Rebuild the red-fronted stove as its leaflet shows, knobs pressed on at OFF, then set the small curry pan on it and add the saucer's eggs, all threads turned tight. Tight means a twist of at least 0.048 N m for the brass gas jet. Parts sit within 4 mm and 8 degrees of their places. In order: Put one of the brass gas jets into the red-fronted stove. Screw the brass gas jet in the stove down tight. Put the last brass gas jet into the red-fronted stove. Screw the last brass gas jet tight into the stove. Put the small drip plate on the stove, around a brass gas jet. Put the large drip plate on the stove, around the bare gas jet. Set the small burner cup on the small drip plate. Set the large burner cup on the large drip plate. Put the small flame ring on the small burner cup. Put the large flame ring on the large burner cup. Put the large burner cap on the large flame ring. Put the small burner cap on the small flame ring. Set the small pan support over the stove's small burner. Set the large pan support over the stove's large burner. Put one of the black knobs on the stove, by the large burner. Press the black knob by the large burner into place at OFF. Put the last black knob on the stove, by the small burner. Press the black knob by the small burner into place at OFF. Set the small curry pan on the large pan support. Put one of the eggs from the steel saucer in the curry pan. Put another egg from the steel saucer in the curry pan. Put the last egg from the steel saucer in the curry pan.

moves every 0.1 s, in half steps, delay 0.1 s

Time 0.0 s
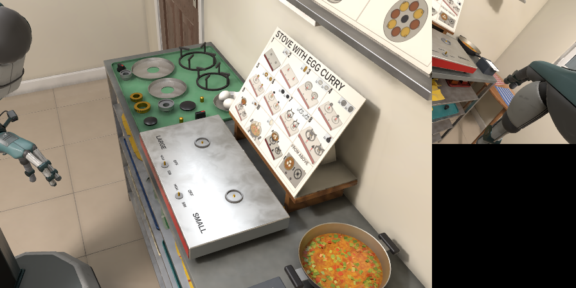C539 R398677435541588478574453451096t515488623i521606624m504606625e407581425

hold
R516500491
R541500477
R561498467
R567498464
R566498465500500500500
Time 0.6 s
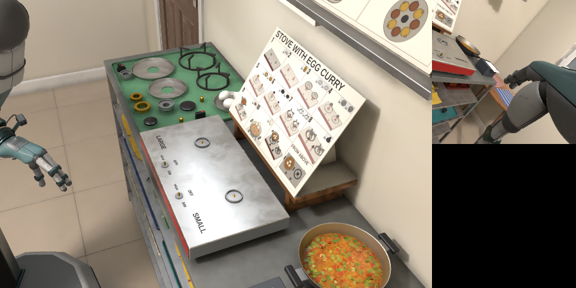C539 R407677430542588479574453451096t515488623i521606624m504606625e408574424

R564498464
R564498464500500500500
R566498463
R567498464
R564498464
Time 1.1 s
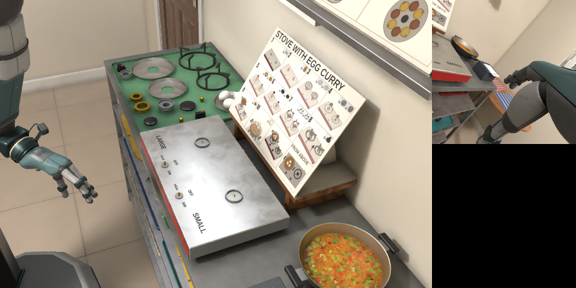C539 R424676420542588479574453451096t515488623i521606624m504606625e408563425

R564498464
R564498464500500500500
R561492496500492500500
R556482544499482501500
R548476586499474501500
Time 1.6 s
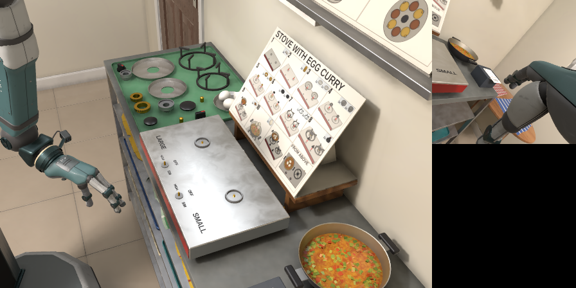C539 R440675415543588480576453454096t515488623i521606624m504606625e409556426

R541474606500472503500
R533474612498470504500
R526474613497468505500
R519474617497468508500
R513472620495466510500
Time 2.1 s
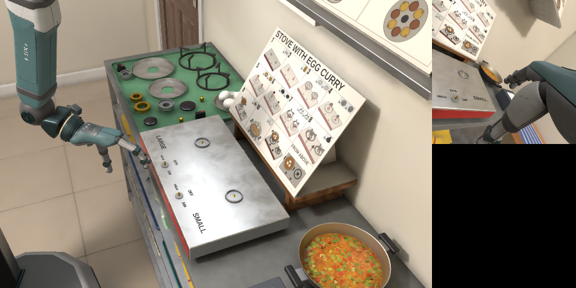C539 R449669442543590489587456476096t515488623i521606624m504606625e415548445

R505472619495466510500
R496472619494466511500
R488472618492464512500
R482472615491464514500
R474472612488464513500
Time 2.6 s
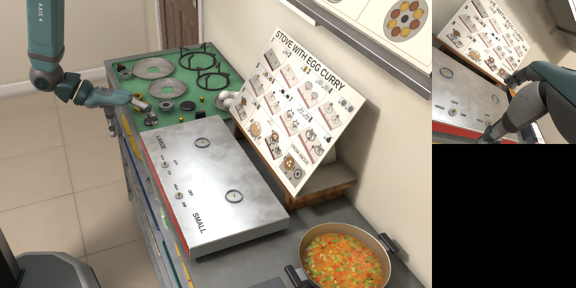C539 R448662471536593495593465506096t515488623i521606624m504606625e415536466

R467470604488464513500
R462470598488464513500
R459470593485464513500
R454470587485464513500
R452470581485466513500
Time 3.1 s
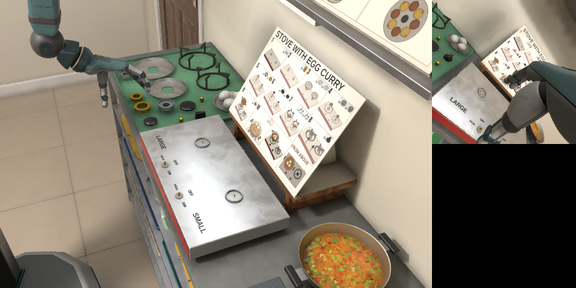C539 R439655495526596493589478539096t515488623i521606624m504606625e406523484

R446468575485466513500
R445466571484464512500
R447468564485466511500
R455470554487472509500
R473472557488474508500
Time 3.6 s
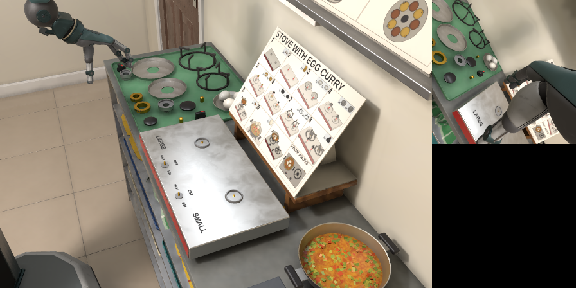C539 R426647512520597487575494566096t515488623i521606624m504606625e393510494

R496470568490476507500
R517468584491476505500
R526462598493476504500
R526464595494480503500
R520470579497486503500
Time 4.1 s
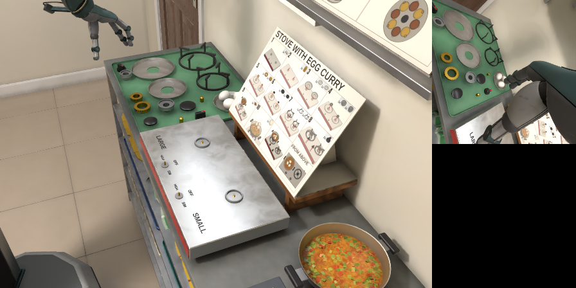C539 R428638532519597482559503581096t515488623i521606624m504606625e382502499

R511480552499492501500
R506490524
hold
R499500501
hold
hold
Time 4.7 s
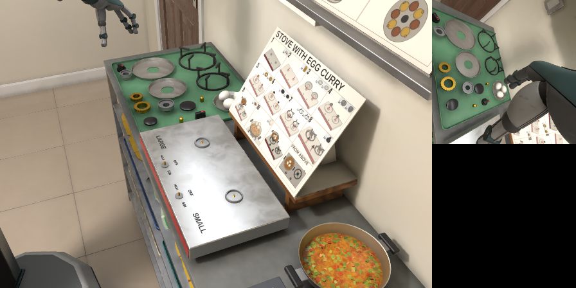C539 R430635540519597482555505584096t515488623i521606624m504606625e379502501

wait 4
Re492504494
Re489506491
R500498500e489506491
Re480512483
R499498499500500500500e482510486
Re477512483
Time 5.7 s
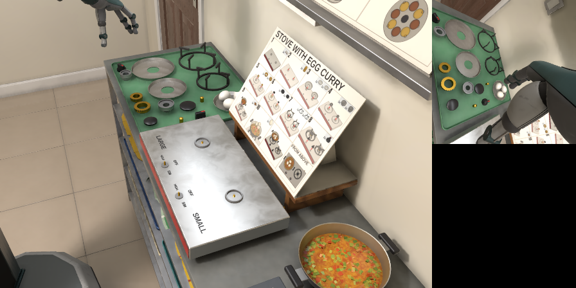C539 R430635540519597482555505584096t515488623i521606624m504606625e377503500

Re476516482
Re480514483
Re481514485
Re480516483
Re477518483
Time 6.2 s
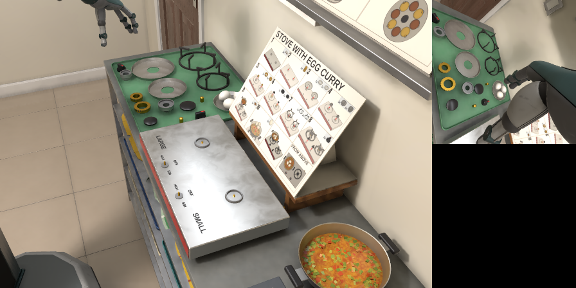C539 R430635540519597483555504584096t515488623i521606624m504606625e372506496

Re477520483
Re476522482
Re474524480
Re474526480
Re473526479
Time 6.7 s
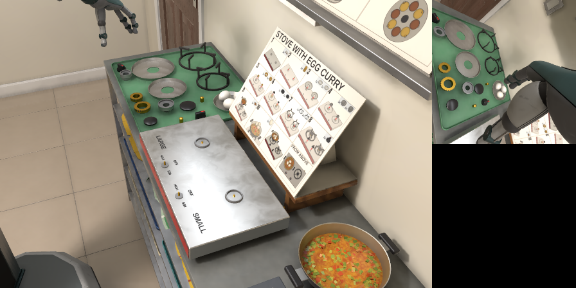C539 R430635540519597483555504584096t515488623i521606624m504606625e366511492

Re473528479
Re473530479
Re474532480
Re474532480
Re476532482
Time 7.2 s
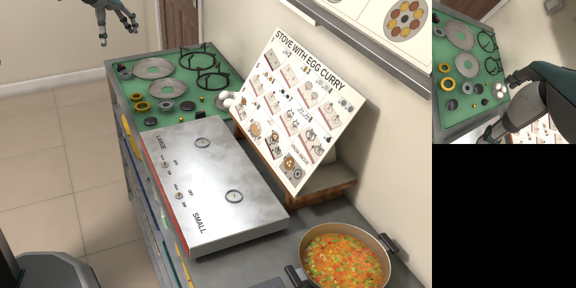C539 R430635540519597483555504584096t515488623i521606624m504606625e359518486

Re476532482
Re477534483
Re477536483
Re477536483
Re480538483
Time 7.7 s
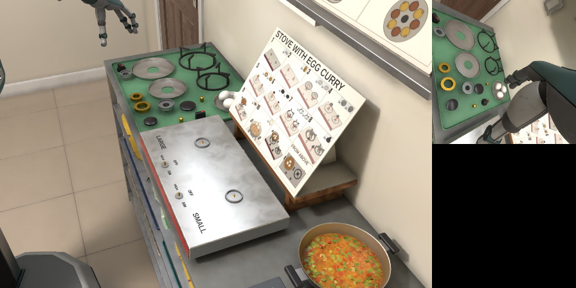C539 R430635540519597483555504584096t515488623i521606624m504606625e353527482

Re480538483
Re481538485
Re482538486
Re482538486
Re484540488
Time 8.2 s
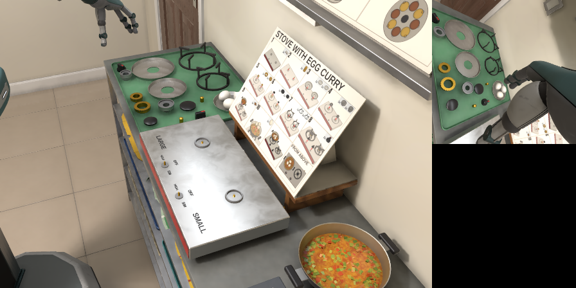C539 R430635540519597483555504584096t515488623i521606624m504606625e347536477

Re484540488
Re485540489
Re485540489
Re486542491
Re488542489
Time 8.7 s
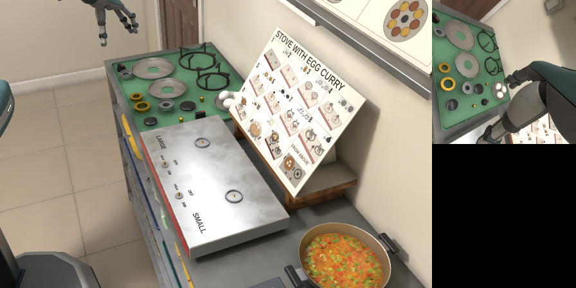C539 R430635540519597483555504584096t515488623i521606624m504606625e343546474

R501500501e489542491
Re489542491
Re491544492
Re491544492
Re491544492
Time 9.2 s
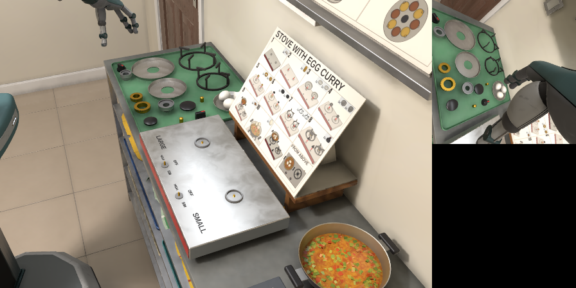C539 R430635541519597483555504584096t515488623i521606624m504606625e340557472

Re492540494
R501502499e493534495
Re495528497
Re497526497
R500500500e497524497
